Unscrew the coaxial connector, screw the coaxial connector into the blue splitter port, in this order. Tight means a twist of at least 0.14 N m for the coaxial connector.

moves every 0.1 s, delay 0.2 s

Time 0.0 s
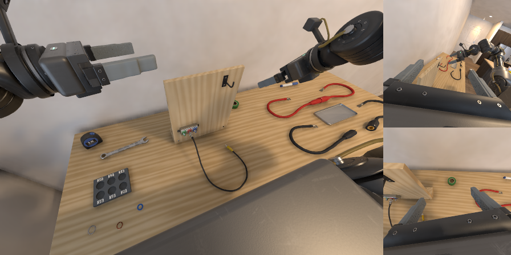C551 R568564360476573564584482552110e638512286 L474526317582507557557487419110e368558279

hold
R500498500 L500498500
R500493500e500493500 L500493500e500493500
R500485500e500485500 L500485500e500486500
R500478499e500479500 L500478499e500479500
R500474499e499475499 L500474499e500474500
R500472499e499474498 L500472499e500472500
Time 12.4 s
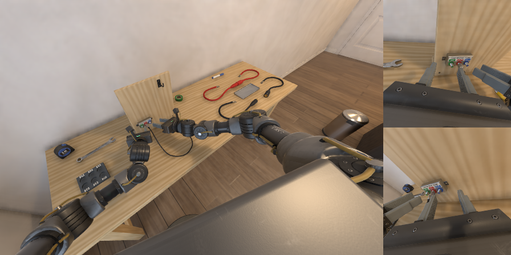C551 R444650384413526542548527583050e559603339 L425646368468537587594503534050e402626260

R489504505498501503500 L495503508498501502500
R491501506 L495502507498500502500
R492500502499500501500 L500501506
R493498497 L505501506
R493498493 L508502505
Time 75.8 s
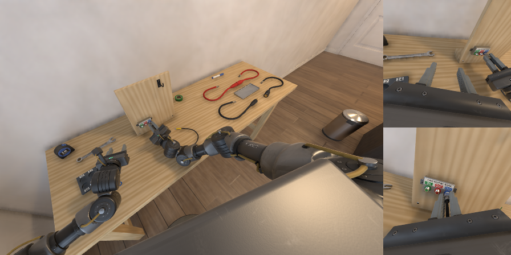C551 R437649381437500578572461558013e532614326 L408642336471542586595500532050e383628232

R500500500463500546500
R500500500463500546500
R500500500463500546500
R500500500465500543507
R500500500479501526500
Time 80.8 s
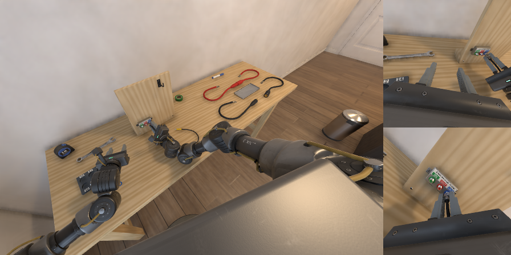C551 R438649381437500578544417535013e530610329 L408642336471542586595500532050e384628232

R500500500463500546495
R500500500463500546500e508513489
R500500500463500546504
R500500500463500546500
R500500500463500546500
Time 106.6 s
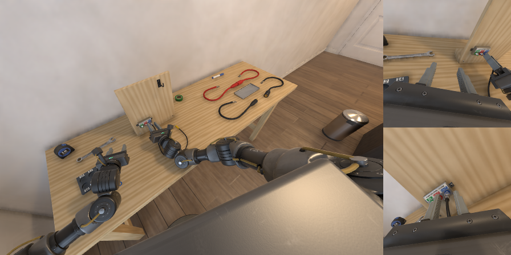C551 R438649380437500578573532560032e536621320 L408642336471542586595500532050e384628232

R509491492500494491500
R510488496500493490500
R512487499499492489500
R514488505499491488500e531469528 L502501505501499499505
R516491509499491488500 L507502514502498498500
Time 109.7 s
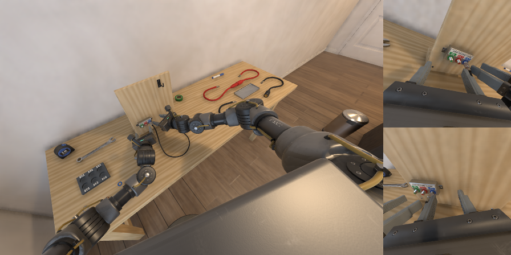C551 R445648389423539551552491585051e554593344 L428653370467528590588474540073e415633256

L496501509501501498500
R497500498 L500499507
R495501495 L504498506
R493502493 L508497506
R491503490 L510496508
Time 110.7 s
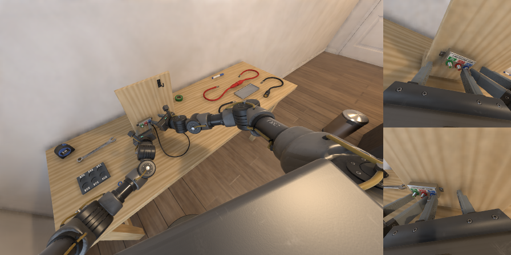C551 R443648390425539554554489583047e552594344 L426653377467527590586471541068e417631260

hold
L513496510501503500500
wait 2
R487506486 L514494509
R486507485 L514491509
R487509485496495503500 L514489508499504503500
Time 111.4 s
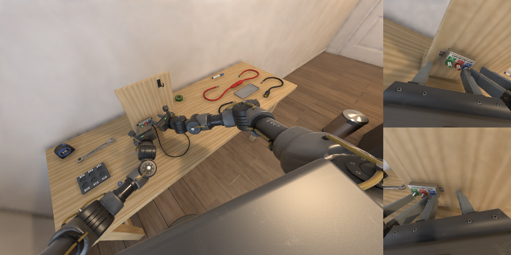C551 R443648390426539555555489583046e552594344 L427653377466527590586470542068e417631261

R487511485494495506500 L514486508496504506500
R487511484491495509500 L514485508495504508500
R487511484490495510500 L515485509494504509500
R486510484490495511500 L515485509494504510500
R486510483490495511500 L516486509494504510500
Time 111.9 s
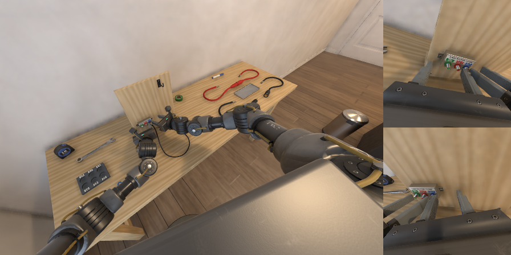C551 R443649390422534552555502583046e553597342 L426652376462532587588483544068e417630262

R485509483489495511500 L516486510494504510500e501486519
R485508483489495511500 L517487510494505510500e498483522
R484507483490495511500 L517488511494505510500e497481523
R484506482490495511500 L517489511494505510500e500482522
R484504482491495510500 L517490511495504509500e502484519
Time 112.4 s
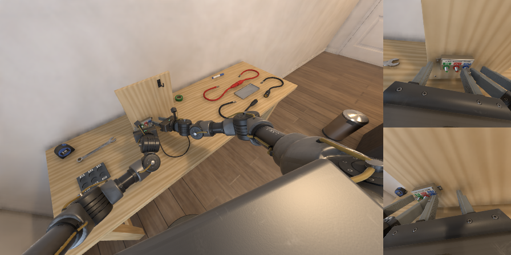C551 R443652389415525547553526581046e554603339 L426649376455538581589509545067e416624269

R484503482493494508500 L517492511496504507500e504487516
R484502483496494505500 Le505492510
R485501483
R485501483499494501500
hold
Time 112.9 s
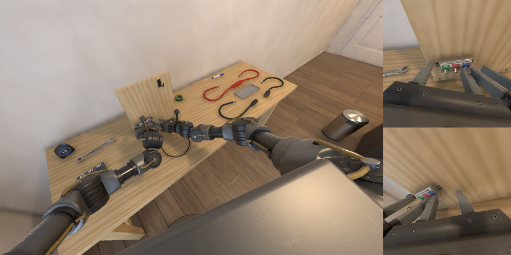C551 R442653389413519545549541577045e553608335 L427647376450541576587526543067e414617277

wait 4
R484501483 L517495510
R483502482 L517494510e502497504
hold
hold
L517494511503505498500
hold
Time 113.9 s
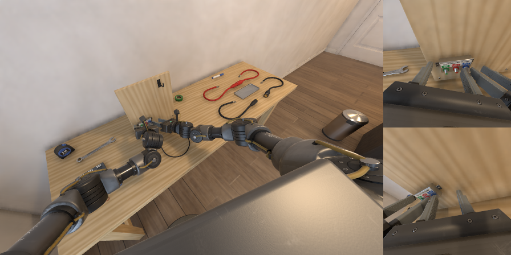C551 R442653389413518545549541577045e552609335 L426647376450541576586526543067e413616278

hold
hold
R488503487499494501500 L513494508503505498500
R492503491498494501500 L508495506503505499500e494498500
R495504494 L505495504503504499500e490496500
R499504497 L502495501e489496500
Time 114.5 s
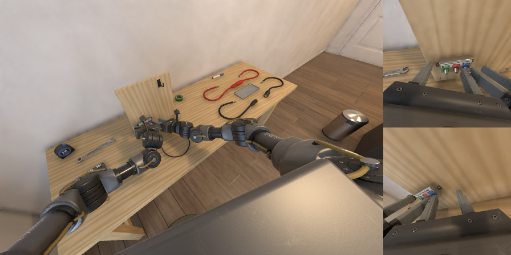C551 R442653389413518545548542577046e552609335 L426647376450541576587527542068e413616278

R502504498 L502496499e489497499
R505503497 L502496496e489496499
R509499495502498497500 L504497492504501497500e490497499
R513496495504499495500 L505499487504501495500e489498497
R515496494504500494500 L504500485503501495500e489498496
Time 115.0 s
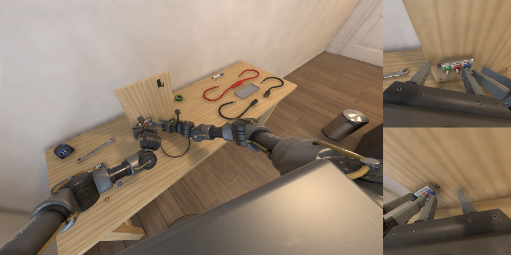C551 R443654389411518541545544578051e553608334 L426646375452540578588526540073e408613278

R515497493504500493500 L502499483502500496500e488493500
R518494491504501491500 L502496479501500495500e485486505
R521489489504501490500 L502493474500500495500e482478511
R523483489505501488500 L502491471500500494500e483465519
R524482487506501487500 L502490469500500494500e488448532
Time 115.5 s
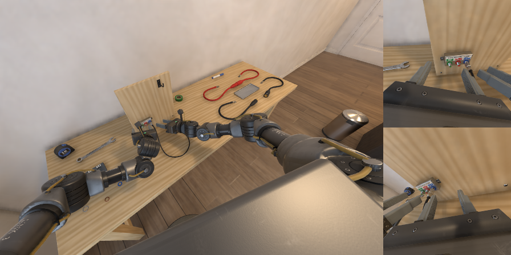C551 R450653385413525543549533581051e563604338 L428645367456540580590517540073e401610278

R523479488506502487500e524473511 L499489469500500493500e494433536
R521479489505502487500 L496488470499499494500e499431534
R518479490505501488500 L495488472499499495500e498440523
R516481491505501489500 L496488474499499495500e495457512
R513484493504501491500 L497490478499499496500e489470503
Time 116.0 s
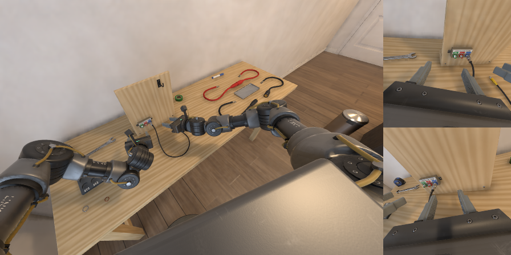C551 R462643379422539548557514581051e576591343 L428640352462544581592506540073e396583292

R509487494502501493500 L497492483499499497500e485482497
R505492497501500496500 L498495489500500498500e488490495
R502496499 Le494496497
hold
R500500499500500500500
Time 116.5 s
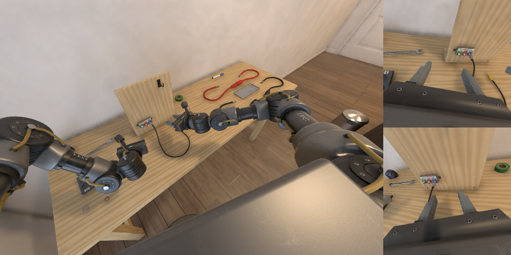C551 R468635376429547552559500581051e581583345 L426635342464547581591501540073e392568295

hold
hold
hold
hold
hold
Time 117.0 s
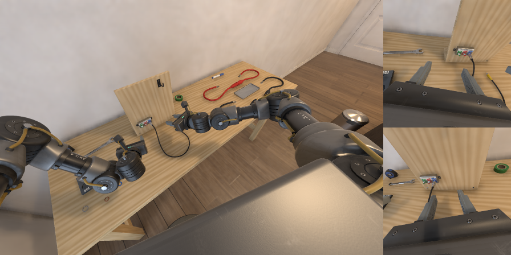C551 R468635376429547552559500581051e581583345 L426635342464547581592500540073e391567295

hold
R500500500
hold
hold
hold
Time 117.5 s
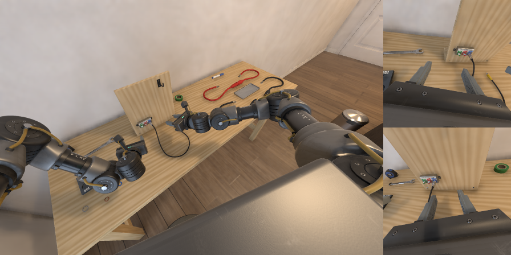C551 R468635376429547552559500581051e581583345 L426635342464547581592500540073e391567295

hold
hold
hold
hold
hold
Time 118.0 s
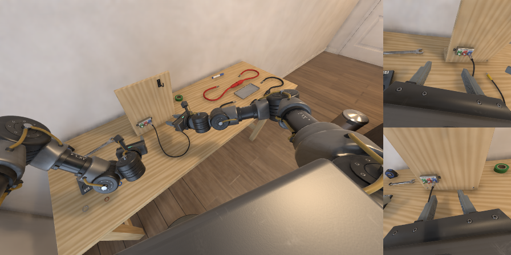C551 R468635376429547552559500581051e581583345 L426635342464547581592500540073e391567295

done
